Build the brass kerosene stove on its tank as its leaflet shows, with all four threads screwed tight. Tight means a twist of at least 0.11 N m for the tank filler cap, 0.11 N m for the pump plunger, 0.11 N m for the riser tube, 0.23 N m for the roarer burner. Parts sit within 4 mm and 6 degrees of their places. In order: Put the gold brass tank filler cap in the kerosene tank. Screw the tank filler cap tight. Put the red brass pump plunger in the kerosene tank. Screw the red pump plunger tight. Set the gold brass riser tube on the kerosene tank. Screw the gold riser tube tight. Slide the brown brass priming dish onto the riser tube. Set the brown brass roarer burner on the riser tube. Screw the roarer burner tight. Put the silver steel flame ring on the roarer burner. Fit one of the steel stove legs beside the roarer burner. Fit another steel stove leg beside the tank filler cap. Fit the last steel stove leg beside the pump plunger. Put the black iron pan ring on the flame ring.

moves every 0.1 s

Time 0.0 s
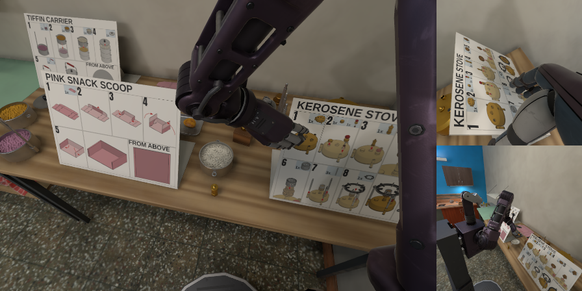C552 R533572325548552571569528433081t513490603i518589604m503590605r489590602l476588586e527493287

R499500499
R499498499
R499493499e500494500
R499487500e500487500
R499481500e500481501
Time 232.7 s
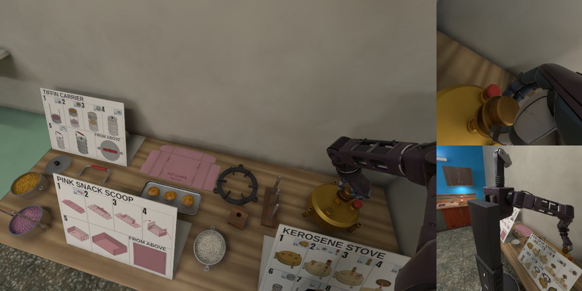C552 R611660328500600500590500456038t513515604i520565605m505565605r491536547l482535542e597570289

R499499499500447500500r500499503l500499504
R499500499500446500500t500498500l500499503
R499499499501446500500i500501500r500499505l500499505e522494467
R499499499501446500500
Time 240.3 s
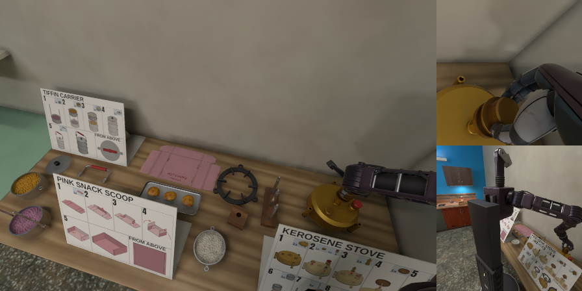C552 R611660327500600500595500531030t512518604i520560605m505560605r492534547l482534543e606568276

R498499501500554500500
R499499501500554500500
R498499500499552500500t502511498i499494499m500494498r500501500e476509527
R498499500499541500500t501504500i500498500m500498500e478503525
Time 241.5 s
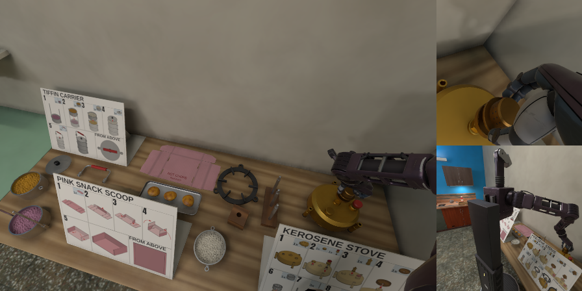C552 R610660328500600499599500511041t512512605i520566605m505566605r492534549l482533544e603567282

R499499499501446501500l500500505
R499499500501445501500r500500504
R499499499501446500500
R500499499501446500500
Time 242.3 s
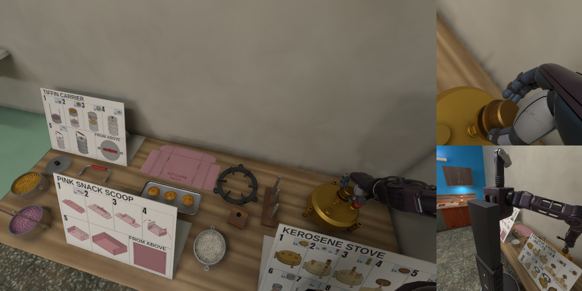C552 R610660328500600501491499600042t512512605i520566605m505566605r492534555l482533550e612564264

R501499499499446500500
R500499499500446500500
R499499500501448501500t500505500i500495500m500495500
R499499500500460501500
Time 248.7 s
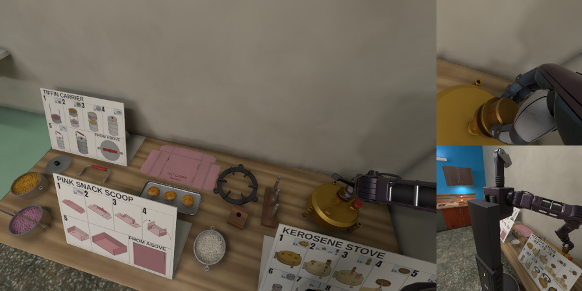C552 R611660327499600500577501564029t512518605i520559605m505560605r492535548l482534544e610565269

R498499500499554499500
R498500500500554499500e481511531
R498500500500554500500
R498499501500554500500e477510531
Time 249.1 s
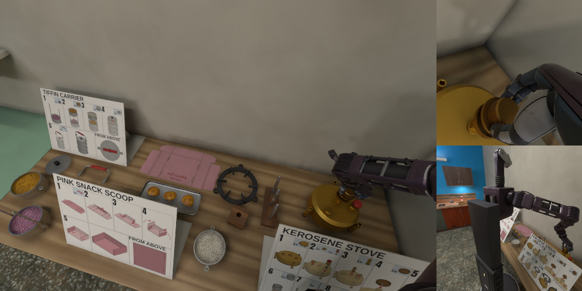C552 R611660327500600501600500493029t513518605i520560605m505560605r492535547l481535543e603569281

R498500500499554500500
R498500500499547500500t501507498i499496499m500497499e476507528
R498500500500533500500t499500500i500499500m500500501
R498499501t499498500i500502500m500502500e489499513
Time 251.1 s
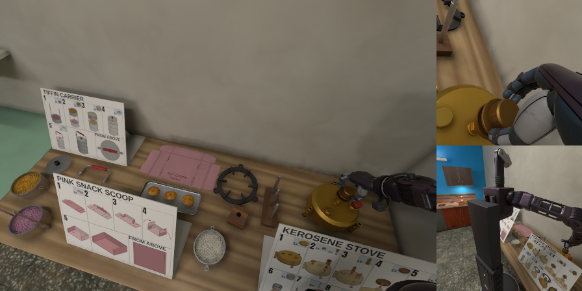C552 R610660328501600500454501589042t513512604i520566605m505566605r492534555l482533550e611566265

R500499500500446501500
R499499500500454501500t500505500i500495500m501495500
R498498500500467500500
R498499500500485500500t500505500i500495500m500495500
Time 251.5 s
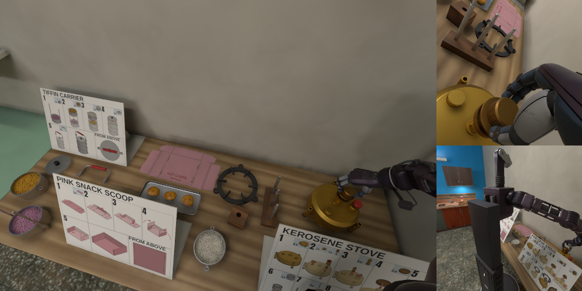C552 R610660327500600500413500550034t513515605i520562605m506562605r492534555l482533550e605575274

R498499499500503500500t500499500i500495500m500495500
R498500499500522500500t500503500i500499500m500499500
R499499499500540500500t500508499i500498499m500498499r500500498l500501499
R499499499500551500500t501515497i500496499m500496498l501500498
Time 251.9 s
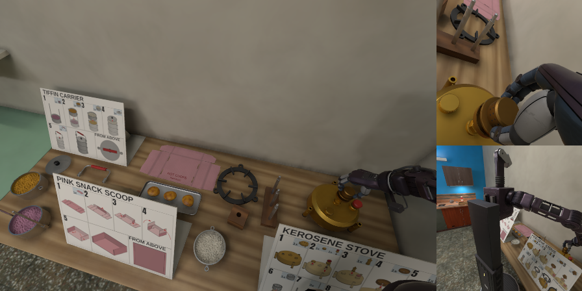C552 R611661328500600500437500578031t511516605i520560605m505560605r492534555l482533549e608571269

R498499499500555500500t503516497i499494499m500495498r500500497
R498498500500553500500t504516497i499492499m500493498l501500498
R497498501501548500500m499492498r500500498l500500498
R497498501501546500500t504514497r500500498l500500498
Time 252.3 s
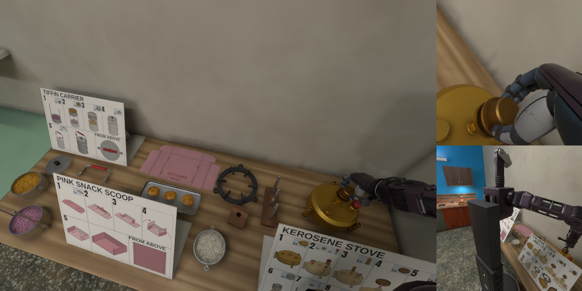C552 R610661328500600501504499600029t511517604i520559605m505559605r492534552l483533547e612564264

R498498501500548500500t505515497r500500498l500500498
R498499500499552500500e495506511
R498499500499554500500m500494498r500500498l500501498
R497499500499555500500
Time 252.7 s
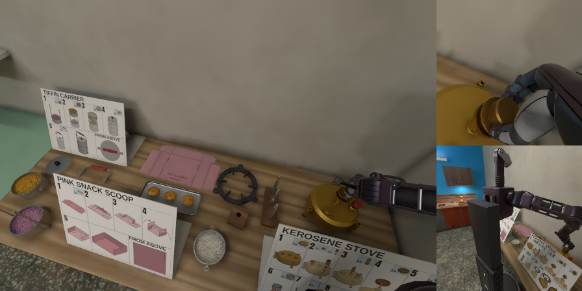C552 R611661328499600500570500572029t512517605i520559605m505559605r492534550l482533545e610566268

R497499501500555500500
R497499501500555499500r500501498l500501499e482510532
R497499501499555499500
R498498501499555500500e478509532
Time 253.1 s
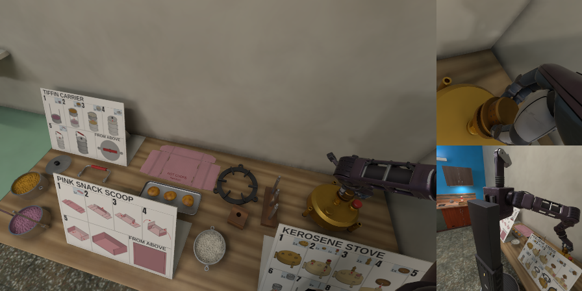C552 R611661327500600500600500503029t512517605i520560605m505559605r492535548l482535543e604570279

R498499501500555500500e476508531
R498499501500553500500t503511498i499494499m500495499r500501499e474505532
R497498501500540499500t501504500i500498500m500498500r500501500
R498498501500525500500t500499500i500501500m500501500r500499500e486503516
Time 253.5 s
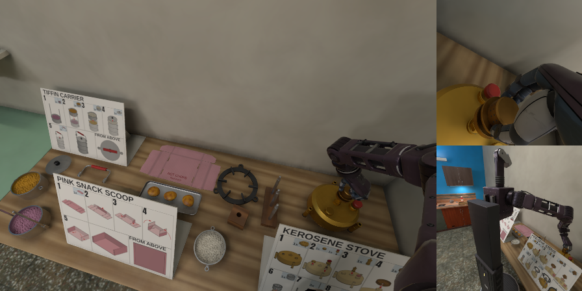C552 R611661327500600500582500442031t512517605i520561606m505560606r492535547l482535543e595572290

R498499501500506500500t500496500i500503500m500503500r500499500
R498499501500489500500t500495500i500505500m500504500
R499499500500469500500t500495500i500506500m500505500r500500503l500500501
R500499499500453500500t500498499i500504499m501504499r500499503l500498505
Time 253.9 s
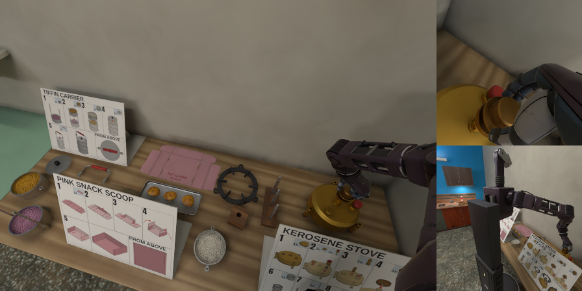C552 R611661328500600500594500465041t512512605i520566606m505565606r492534549l482535544e596570290

R499500498500446500500t501499500i500501500r500499506
R498499498501445500500i500499500m501500500l500499502e524492469
R499499499501444500500l500500501
R499499499501444500500l500500501e522495463
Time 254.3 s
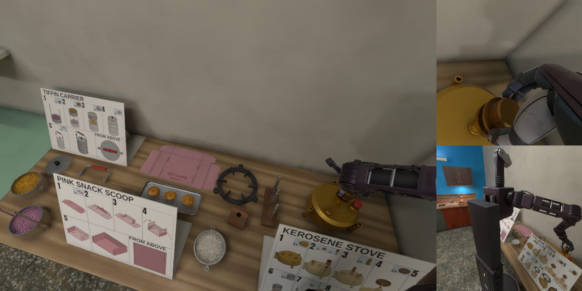C552 R610661328500600500591500542042t513512605i520566606m506566605r492533554l482533548e605566279

R499499499500444500500t500501500r499501502l501500503
R500499499500444500500
R500499500501444501500
R500499500501444501500
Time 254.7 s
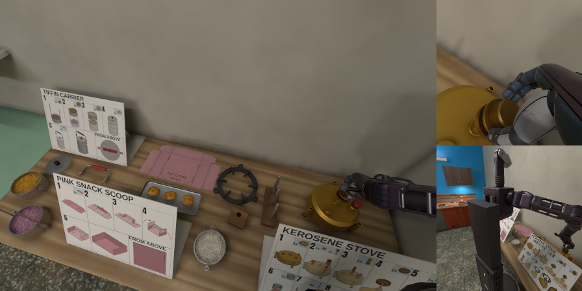C552 R610661328500600500534500594041t513512605i520566606m506566605r491534556l482533550e611564267

R500499500501444500500
R500499499500446500500t500505500i500494500m500495500
R501499498499459500500
R501499499500474500500t500505500i500494500m500495500
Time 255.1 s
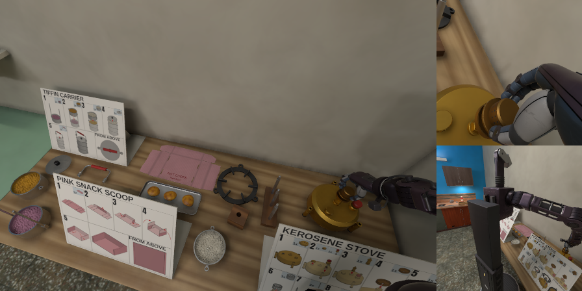C552 R610661328500600500468500595033t513516605i520561606m506562605r491534556l482533550e612566264

R500499500500488500500t500500499i500498500
R499499500t500505499i499497499m499498499r500500499l500500499
Rt500510498i499495498m499496498r500500497l500500498
Rt500514497i499493498m500495498
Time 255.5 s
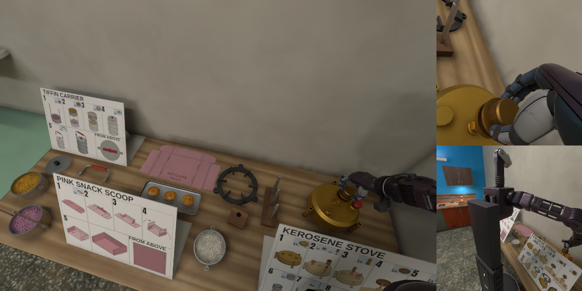C552 R610661327500600500462500592031t513517604i520560605m505560605r491534554l482533549e612567264

Rl501500498
Rt500514497i499493499m500494499r500500498l501500498
R499498501r500500498
Rr500500498l500500498
Rt500514497m500494498r500500498l500500498
R499499501t500515497i499493498r500500498
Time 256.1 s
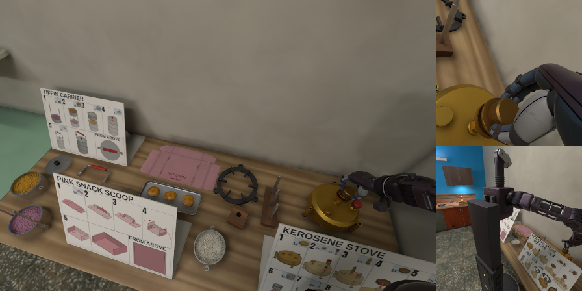C552 R610661328500600500462500593030t513517604i520559605m505560605r492534550l482533545e612567264

Rr500500498l500501498
Rr500501498
Rt501524493i499489497m500490496
R499498501500501500500t502533488i498484496m499486495l500501499
R499499501500504500500t502534487i498484495m499486494r500501499
R499499501501509500500t502534487i498483495m499484494
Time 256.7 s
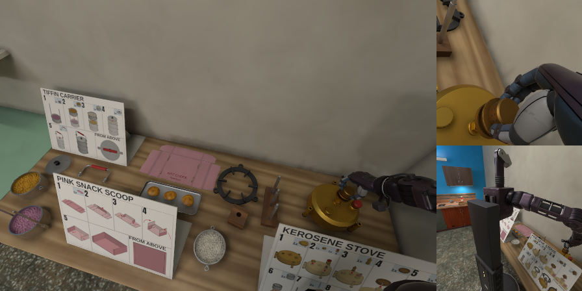C552 R610661328500600500465500594028t513518604i520558605m505559605r492535548l482535543e612567264

R499499501501515500500r500501499
R499499501500523500500t503534486
R499499502500528500500
R499499502500530500500
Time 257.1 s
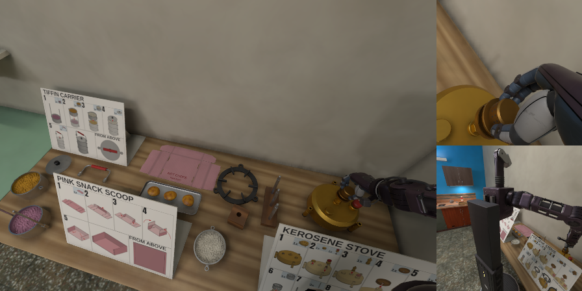C552 R610661328500600500498500600028t512518604i521557605m504559605r492536547l482535543e612565264

R499499501500530500500
R499499501500530500500
R500499501500530499500
R500499501500530499500
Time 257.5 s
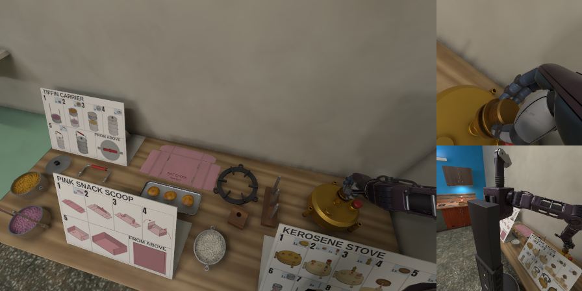C552 R610661328500600500539500592028t512518604i521557605m504559605r492536547l482535543e612563266

R499499500500530500500
R499499500500530500500
R499499500499530500500
R499499500499530500500
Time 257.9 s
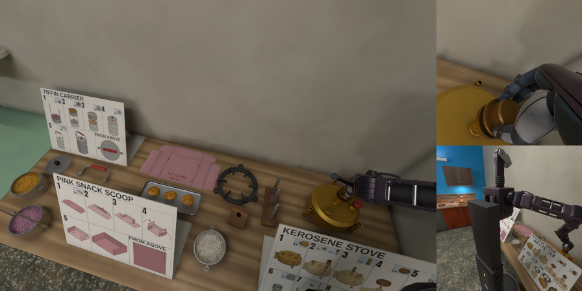C552 R610661328499600500574500568027t509518604i521557605m505560605r492536547l482535543e610565270

R500499499500530500500t508534487m500483493
R500499499500530499500
R499499499499530499500t511534487
R499499499499530500500
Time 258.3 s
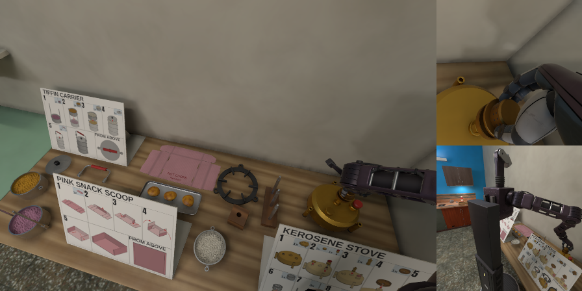C552 R611661328500600500595500531027t508519604i522556605m506560605r492536547l482535543e606568276

R499499498500525500500
R498499498500518500500t512534486i496484495
R498499498500513500500e494500509
R499499498500498500500t515534486i496484494m498481492e501501498
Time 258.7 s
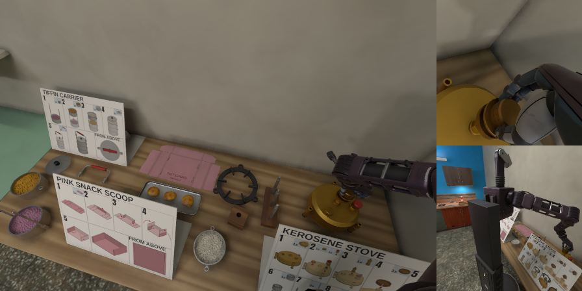C552 R610661328500600500600500508027t506519604i522557605m506561605r492536547l482535543e603570280

Re503500495
hold
hold
R499499499500501500500t515534486i496482494m500482493
hold
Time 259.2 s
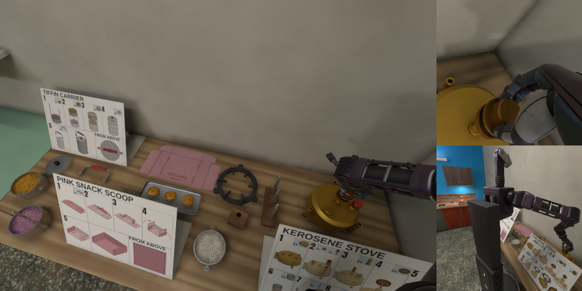C552 R611661328500600500599500515027t509519604i521557605m506560605r492536547l482535543e604569279

R498499499500502500500
R498499498500503500500
R498499498500507500500
R498499498500510500500t515534485m498482493
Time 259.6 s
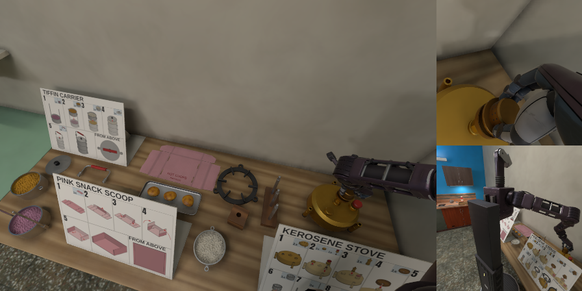C552 R610661328500600500600500510028t510519604i522557605m507560605r492536547l482535543e604570279

R498499498500509500500
R498499498500506500500
R498499498500505500500
R499499499500499500500
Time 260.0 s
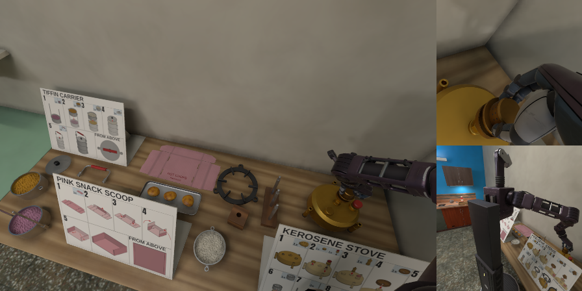C552 R610661328500600500600500503027t511519604i522558605m505560605r492536547l482535543e603570280

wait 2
Rt513534485i496481493
hold
Rt508518495i497490497m500491497
Rt499500500i500500501m500499500
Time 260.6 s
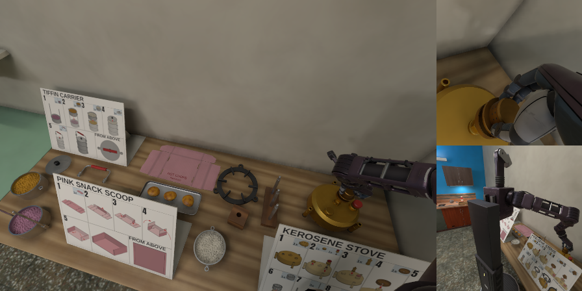C552 R611661328500600500600500506028t512519604i521558605m505560605r492536547l482535543e603570280

Rt500498500i500502500m500502500
Rt500496500i500504500m500504500
Rt501490499i500510499m500510499r500500501l500500501
Rt501491500i499510499m500510500r500499504l500499503
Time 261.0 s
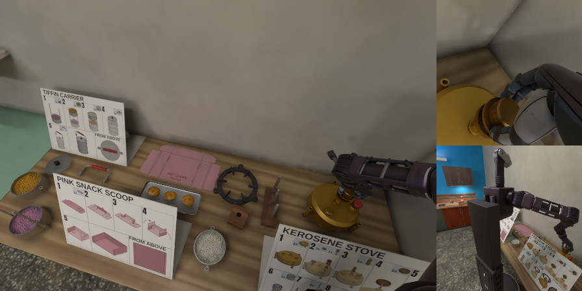C552 R611661328500600500600500505038t512514604i522563606m505565605r492536548l482535543e603570280

R499499499t501496500i499506500m500503500r500499503
Ri499501500r500499505l501498504
Rt500502500r500499504
Rr500499504l501499503
